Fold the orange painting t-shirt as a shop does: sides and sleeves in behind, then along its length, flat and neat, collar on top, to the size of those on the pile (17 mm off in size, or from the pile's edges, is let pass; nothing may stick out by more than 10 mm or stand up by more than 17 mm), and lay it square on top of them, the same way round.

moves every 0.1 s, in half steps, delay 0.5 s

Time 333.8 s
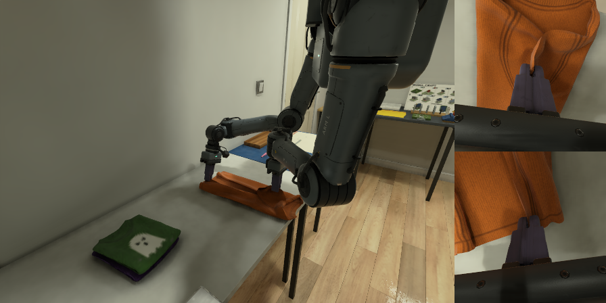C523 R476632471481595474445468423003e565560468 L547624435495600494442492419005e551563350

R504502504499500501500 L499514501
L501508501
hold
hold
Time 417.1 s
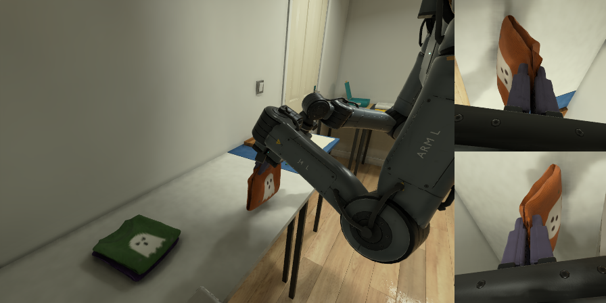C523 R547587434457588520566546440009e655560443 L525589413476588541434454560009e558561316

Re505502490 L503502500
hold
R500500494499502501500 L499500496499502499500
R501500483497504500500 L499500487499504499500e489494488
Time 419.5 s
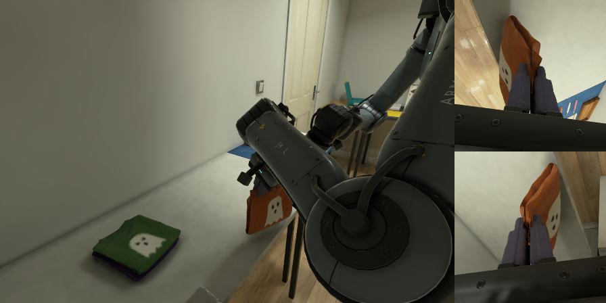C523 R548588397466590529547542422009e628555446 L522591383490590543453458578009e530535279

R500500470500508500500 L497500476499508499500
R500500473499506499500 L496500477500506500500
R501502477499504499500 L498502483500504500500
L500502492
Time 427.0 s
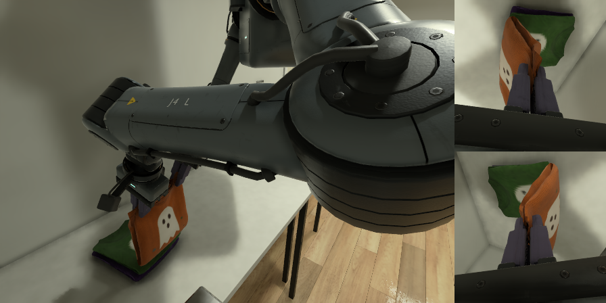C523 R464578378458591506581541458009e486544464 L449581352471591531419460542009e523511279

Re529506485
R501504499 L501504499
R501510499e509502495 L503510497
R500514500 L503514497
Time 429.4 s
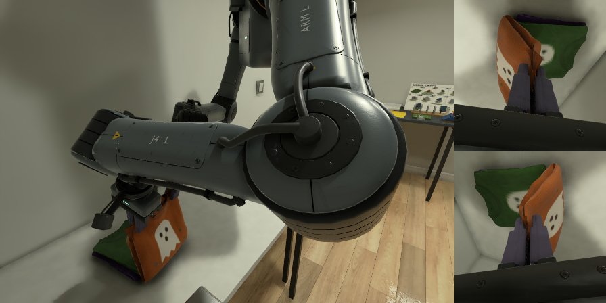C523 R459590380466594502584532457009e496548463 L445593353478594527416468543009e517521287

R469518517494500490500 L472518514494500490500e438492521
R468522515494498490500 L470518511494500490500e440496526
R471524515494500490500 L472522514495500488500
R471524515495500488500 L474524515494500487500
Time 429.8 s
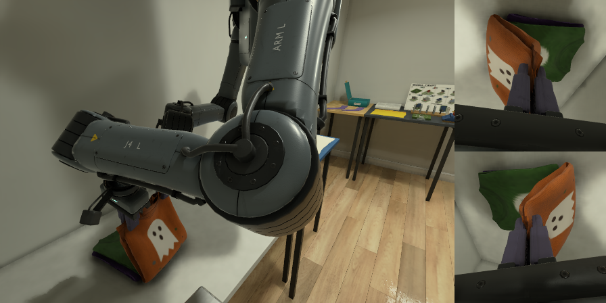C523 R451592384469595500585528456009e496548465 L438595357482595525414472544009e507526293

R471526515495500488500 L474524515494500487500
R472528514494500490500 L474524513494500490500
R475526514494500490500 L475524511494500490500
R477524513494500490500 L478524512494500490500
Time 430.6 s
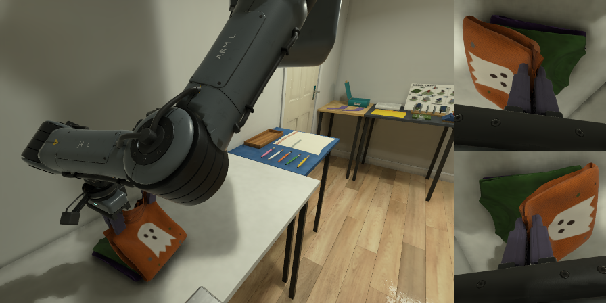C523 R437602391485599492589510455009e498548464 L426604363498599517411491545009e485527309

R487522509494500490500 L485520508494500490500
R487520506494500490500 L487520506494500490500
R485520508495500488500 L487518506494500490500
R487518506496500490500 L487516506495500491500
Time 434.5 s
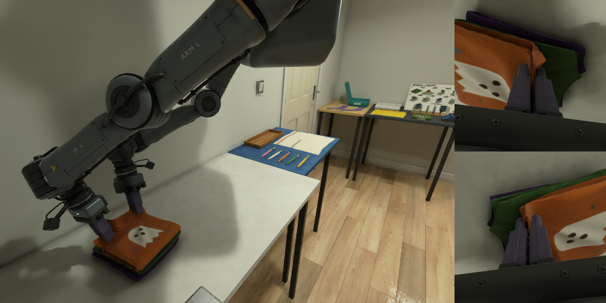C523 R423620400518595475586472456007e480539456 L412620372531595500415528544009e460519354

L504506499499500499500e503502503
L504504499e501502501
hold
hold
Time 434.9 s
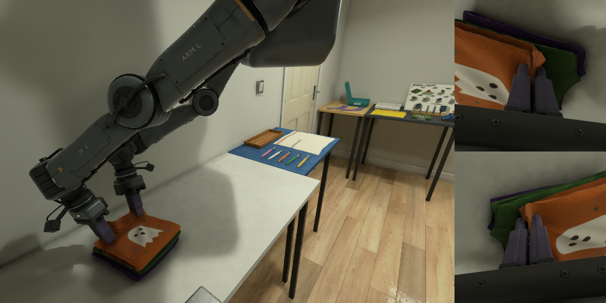C523 R422623400520595474585470456007e478538456 L411623372533595499415530544009e460519355

hold
hold
hold
R504502499500500500511 L503504497500500500510
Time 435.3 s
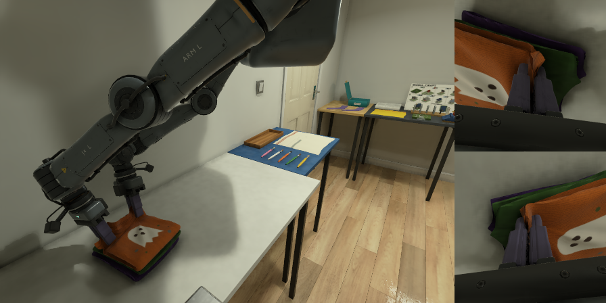C523 R422623401521594474585469457007e477537456 L411623372533594499415531543009e460519356

L503504497500500500509
hold
hold
hold
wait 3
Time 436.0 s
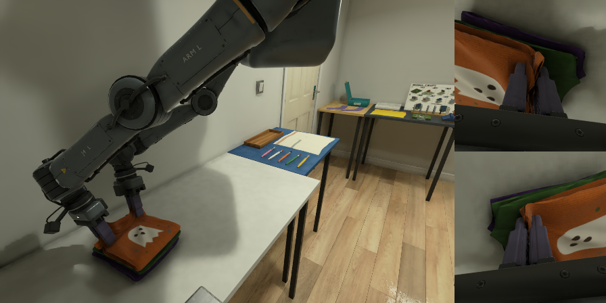C523 R422623400521594473585469457009e478538456 L411624372533594499415531543019e460520356

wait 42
R499502501500500500507 L500500500500500500508
R496502501503500503500 L497500503503500503500e509512495
R493500504505500509515 L493500504504500507515e518522490
R493500504505500509500 L494502503504500510500e518522487
R494500505505500509507 L493500504505500509523
R490500506505500512500 L488498505506500510500
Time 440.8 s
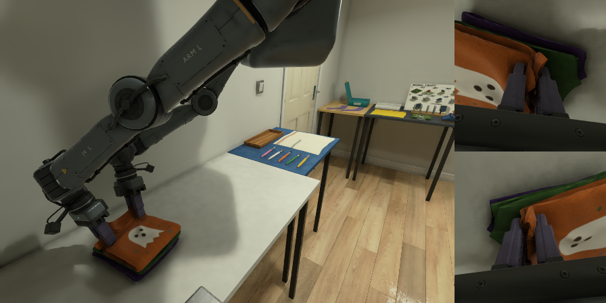C523 R423624400521594474585469457019e478538456 L411624372533594498415531543018e460520356

R491500505504500510508 L491500505506500510507
R493500504505500509500 L494500505505500509500
R491498502505500509507 L493498504505500509508
R490498504505500509500 L491498505505500509500
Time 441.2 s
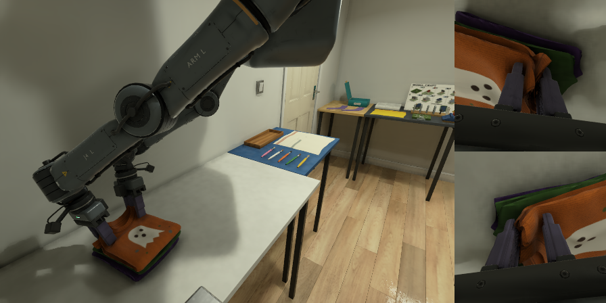C523 R421624401516596476586474456034e479539457 L411624373529596500414526544029e463523354

R491498505504500510508 L493498504504500510507
R493496504504500510500 L490498504504500510500
R493498504505500509508 L493498504505500509508
R491498505506500510500 L491496505506500510500
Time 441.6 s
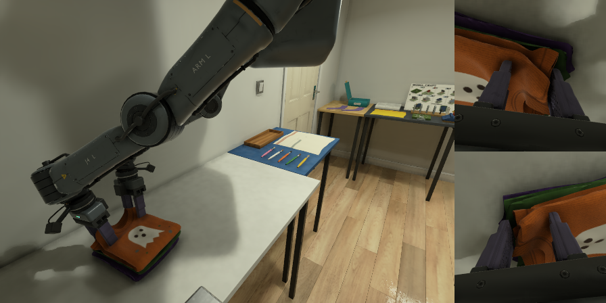C523 R419624402509598480588483455049e481541459 L409624374522598505412517545048e466527351

R491496505505500512507 L490496504506500510508
R493496504505500509500 L493498504505500509500
R491496505505500509508 L491496505505500509507
R490494504504500510500 L491496505505500509500
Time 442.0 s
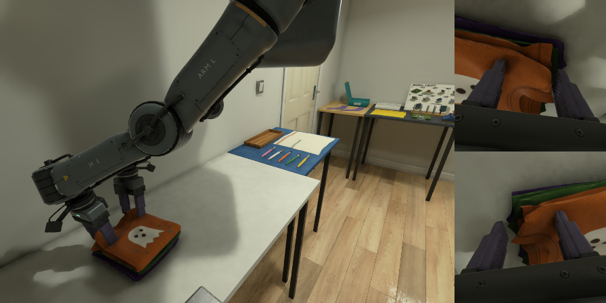C523 R417623403502599483589491455064e482542461 L407623375514599508412509546063e470530349

R493496504505500509507 L493496504504500510508
R493494504505500509500 L493494504504500510500
R493494504504500510500 L493494504505500509500
R496498504503500506500
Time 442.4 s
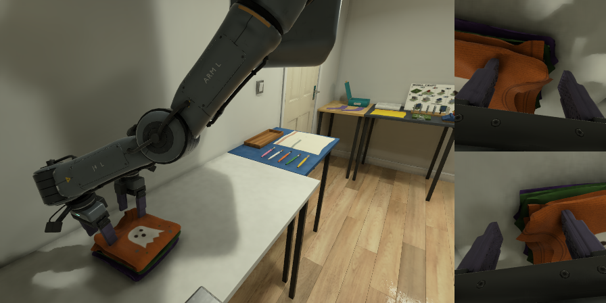C523 R416622404494599488589500455079e483543464 L405622376507599512411501546079e473533347

R499500501 L500500500501500501500
hold
L500500500
hold
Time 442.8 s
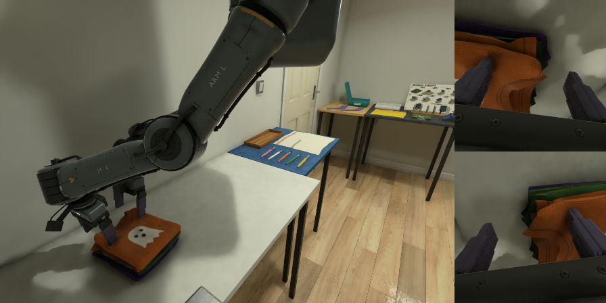C523 R414621405487599491589508455094e483543467 L403621377500599515411493546094e477536345

hold
hold
R503500500
hold
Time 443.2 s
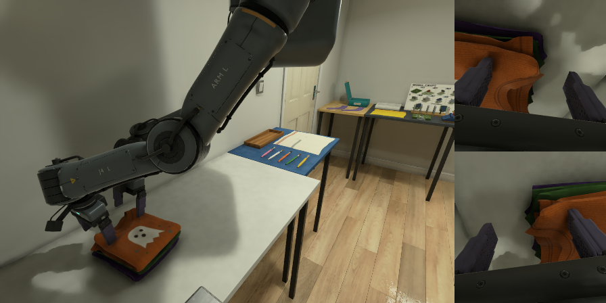C523 R413621405484598492589511455094e483543468 L402621377497599517412490546094e478537344

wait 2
R506496497500500497492 L503498495499500499492
R516494494499500496482 L506494489497500497482
R520494493499500496500 L508494485496500498500
R522496494500500494469 L509496486495498497469
R520498493502500493500 L511498488493500495500
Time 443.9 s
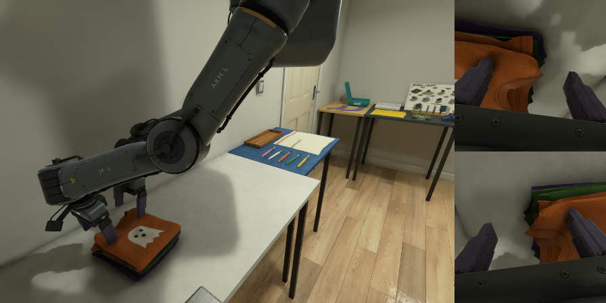C523 R414621405485599492589510455094e484543468 L402621377497599517412490546094e478537344

R519498491500500492469 L508496488493500495460
R517498492499500490500 L508498488493500495460
R516500494500500492493 L508500491493500495460
R510506496500500494500 L506506495496500496500
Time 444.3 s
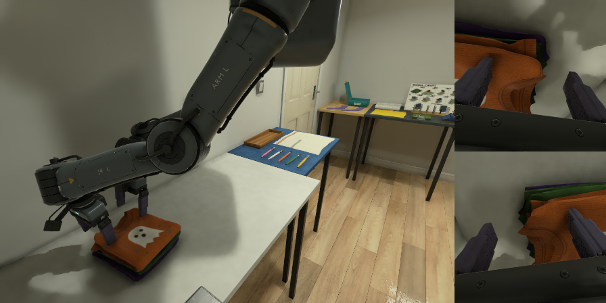C523 R416620404487599492589508455093e485544467 L403620375498599515411492546094e479537343

R504512499 L503510497497500497460
R500516500 L501516499
R500518500 L503518500
R501516501 L501516499
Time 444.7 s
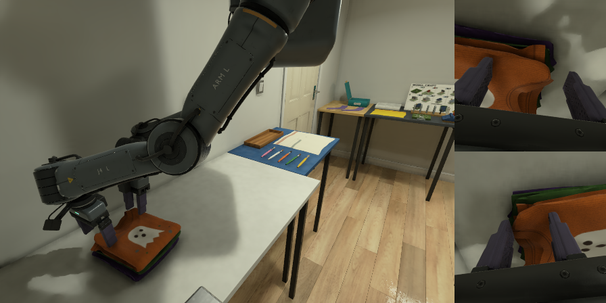C523 R421619403493599492589502455048e487545464 L405619372502599510411497546094e478537343

R500512500500500500497 L500514500
R500512500 L500512500
R500510497 L500510500
R501510499 L500510500
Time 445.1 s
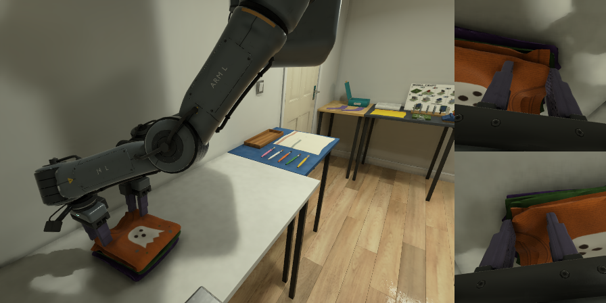C523 R422621402496600492589500455043e487544463 L406621372504600508411500546040e477536344

R500510500 L500510500
L503510500
hold
L503508500
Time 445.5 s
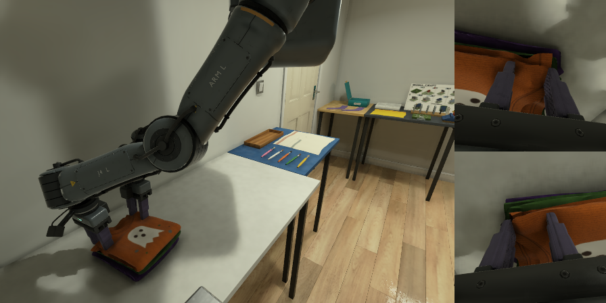C523 R422625402496600492589500455043e486544463 L406625371504600508411500546040e477536344

hold
hold
hold
hold
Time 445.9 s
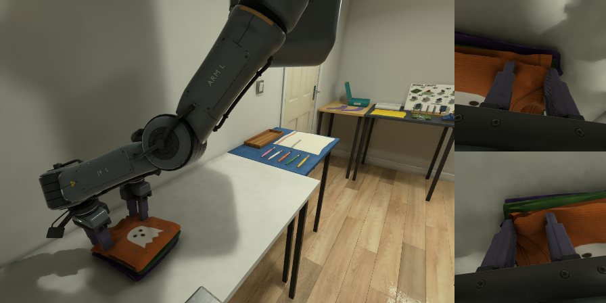C523 R422626402496600492589500455040e485543463 L406625371504600508411500546041e477535344

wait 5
R503500500 L503502500
R503492500 L503496500
R503488500 L503490500
R501482501 L501484499
R500478500 L501478499
R503474497 L506474497
R516466491 L516466494
R531460486 L528460486
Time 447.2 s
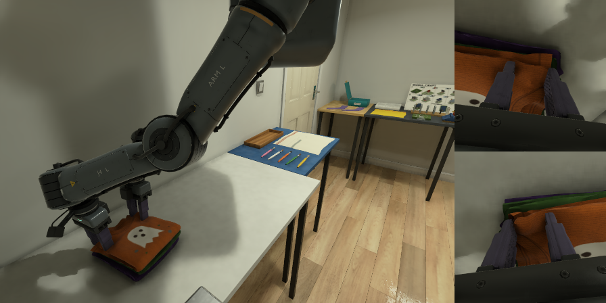C523 R422625402496600492589500455040e486544463 L406625372504600508411500546040e477536344

R541464480 L539464478e541526509
R545474476 L547474477e551532524
R548488476501500501500 L549488477501500501500e555532529
R547496477504500504500 L547498477503500503500e557528524
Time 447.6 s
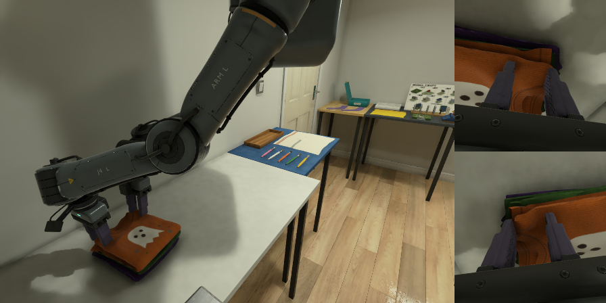C523 R422620402496600492589500455040e488545463 L407620371504600508411500546040e478537343

R544500477504500504500 L544502477503500503500e557524524
R542502478501500504500 L542500478503500503500e555522531
R539502481501500504500 L541502480501500504500e551516530
R535502482 L538502482e545514527
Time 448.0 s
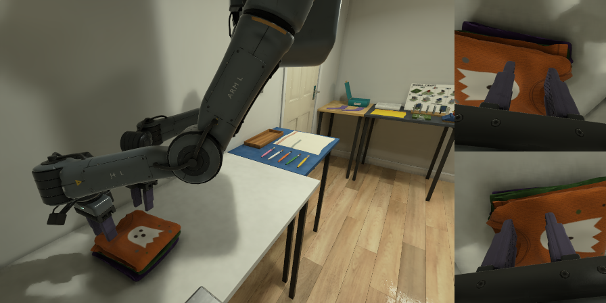C523 R431612397496600492589500455040e496547461 L415612367503600508411499546040e487542345

R532500482501500501500 L532500482500500503500e540510526
R528500486503500503500 L528500486e536508522
R517500492 L519502491501500501500
hold
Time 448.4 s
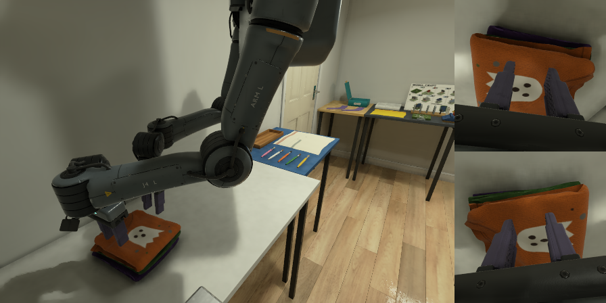C523 R441612392492600494589504455040e500549463 L425611362500599510411496545040e500548351

hold
hold
R506508497499500499500 L504506499499500499500
R509514495497500497500 L507512496499500496497
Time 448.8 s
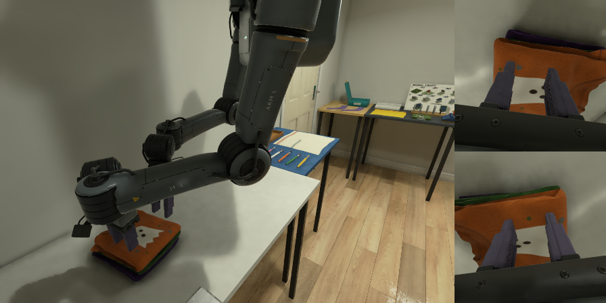C523 R448612389490599496589507455040e501550464 L433612358498599510411493546040e509551357

R510516494497500494500 L510518494497500494500e510502491
R510518494497500494497 L510518494497500494500
R512520495496500496500 L512520495496500496500
R507522496496500496500 L507522496497500497500
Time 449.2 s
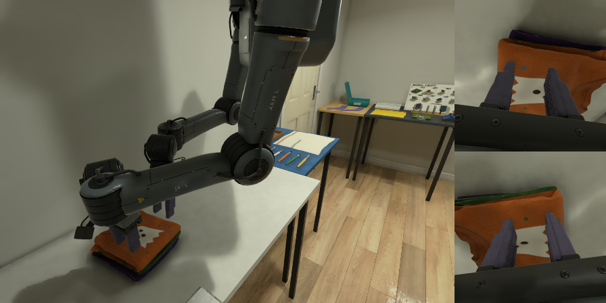C523 R449612388490599496589507455040e501550464 L433612358498599511411493545040e510551357

R504524496 L506524497499500496500e508502476
R501524499499500499500 L501524499e508502479
R501522501 L500522500
R500520500 L500522500
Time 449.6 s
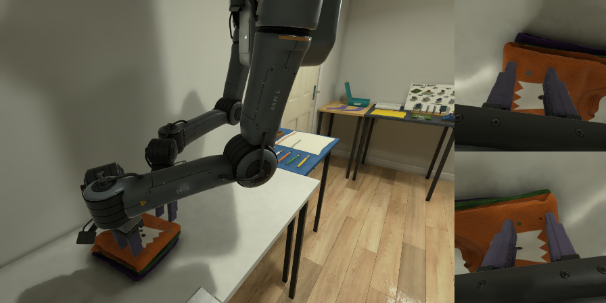C523 R451615387493600494589503455040e502550463 L435615357502600509411497546037e512551355

R500520500 L501518499499500501497
R500516500 L501516499
R500514500 L501514501
R500512500 L501512501501500501509
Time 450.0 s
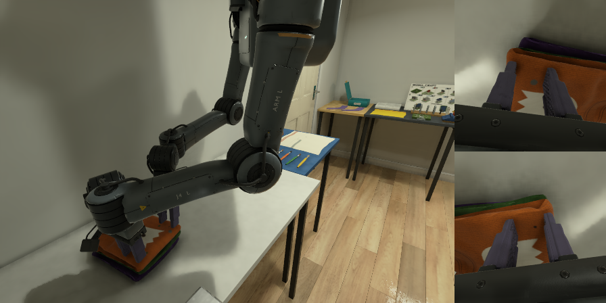C523 R452621387496600492589500455037e502549463 L437621356504600508411500546037e513551350

L503510500
L503508500501500499500
hold
hold
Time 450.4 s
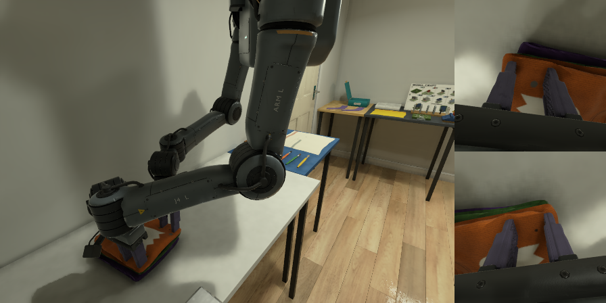C523 R452625386496600492589500455037e500549464 L437625356504600507411500546037e514551344

R503506503
hold
hold
hold
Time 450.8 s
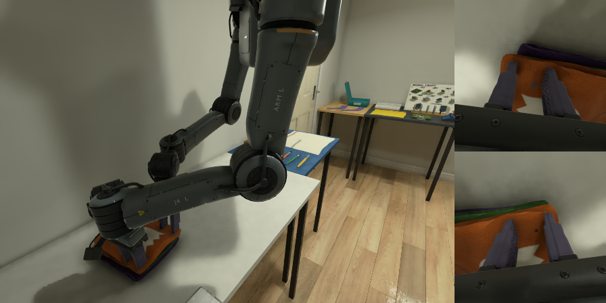C523 R452625386496600492589500455037e500549463 L436625356504600508411500546035e514551343

R503500503 L504500502
R503492503 L503492503
R501484501 L501486501
R499478501 L500478500
R500476500 L499476501
R500474500500500500516 L499474501500500500517
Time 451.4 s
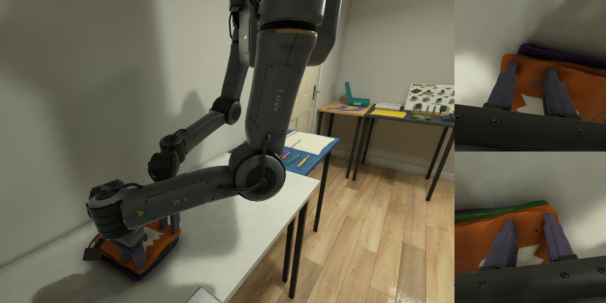C523 R452625386496600492589500455037e500549463 L436625356504600508411500546036e513551344

R497474500501500501500 L497474500500500503500e505500539
R494474503503500503534 L496474501501500504534e509500537
R496476504504500504500 L496476504501500504500e505500533
R493478504503500506540 L491478505501500504535e503498527
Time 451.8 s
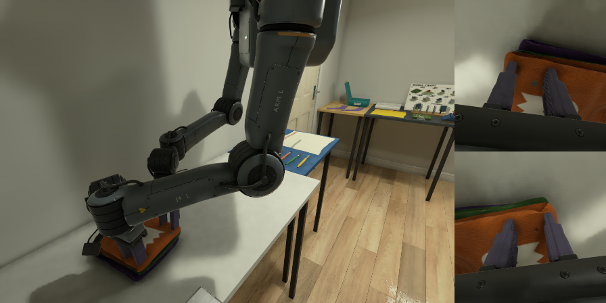C523 R452621387496600492589500455037e501549464 L437621356504600508411500546036e514552347

R490480504501500504532 L490482504503500503500
R490484504503500503528 L491484505503500503517
R491488505503500503500 L493486504501500504500
R493490504 L493490504
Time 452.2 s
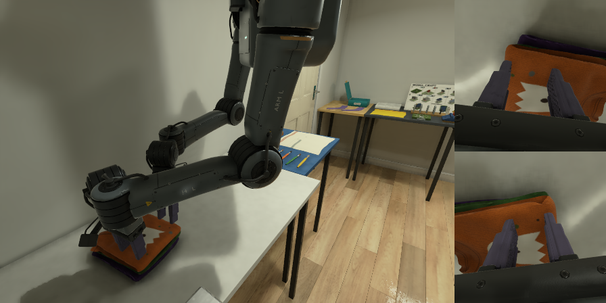C523 R452616387494600493589502455045e503550463 L436616356502600509411497545056e514552355

R497496503501500501500
L497498500
R500500500
hold
